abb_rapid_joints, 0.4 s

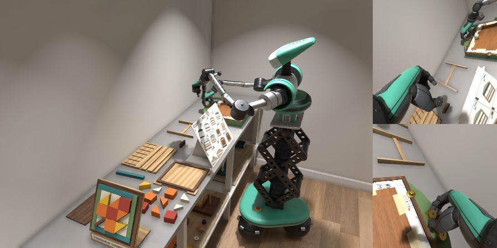R joints 58 31 -43 52 68 -57 -30, 661 -257 75, 0 0 -100, 84 55 0, 16, tips 14 30 124, 24 62 125, 7 60 125, -10 41 61, -21 40 55. L joints 77 58 -48 98 84 -81 1, 533 237 349, 0 0 -100, -82 57 0, 20, tips 15 -22 124, 15 -71 125, 6 -43 74, -10 -41 66, -21 -39 60. Torso joints 303. Base. Camera -193 2071 1089, 37 -82 -43, -91 -41 0
T_ROB_R: MoveAbsJ [58.2,30.9,-42.9,52.4,68.1,-57.3,-29.6], vmax, fine, tool0;
T_ROB_R: g_MoveTo 16.1;
T_ROB_R: Set_thumb [14.3,29.9,124.0];
T_ROB_R: Set_index [24.1,61.6,125.4];
T_ROB_R: Set_middle [6.7,60.4,125.5];
T_ROB_R: Set_ring [-9.8,40.7,60.9];
T_ROB_R: Set_little [-20.8,40.1,55.0];
T_ROB_L: MoveAbsJ [77.5,57.7,-48.5,98.3,83.8,-81.3,1.3], vmax, fine, tool0;
T_ROB_L: g_MoveTo 19.8;
T_ROB_L: Set_thumb [15.2,-22.5,124.3];
T_ROB_L: Set_index [14.9,-71.2,125.5];
T_ROB_L: Set_middle [6.4,-43.4,74.0];
T_ROB_L: Set_ring [-9.9,-40.5,65.7];
T_ROB_L: Set_little [-21.0,-38.7,60.0];
Set_torso [302.8];
Set_base [0.0,0.0,0.0];

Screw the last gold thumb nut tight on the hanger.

T_ROB_R: MoveAbsJ [53.6,33.3,-46.2,67.4,38.8,-58.0,24.2], vmax, fine, tool0;
T_ROB_R: g_MoveTo 0.4;
T_ROB_R: Set_thumb [17.4,52.1,116.4];
T_ROB_R: Set_index [22.1,49.1,120.9];
T_ROB_R: Set_middle [5.8,49.9,120.5];
T_ROB_R: Set_ring [-9.8,41.1,57.5];
T_ROB_R: Set_little [-21.2,41.0,51.7];
T_ROB_L: MoveAbsJ [77.4,57.8,-48.4,98.4,83.8,-81.3,1.3], vmax, fine, tool0;
T_ROB_L: g_MoveTo 19.6;
T_ROB_L: Set_thumb [15.4,-22.8,124.3];
T_ROB_L: Set_index [14.8,-71.6,125.5];
T_ROB_L: Set_middle [6.4,-43.5,74.2];
T_ROB_L: Set_ring [-10.0,-40.6,65.0];
T_ROB_L: Set_little [-20.7,-38.6,60.0];
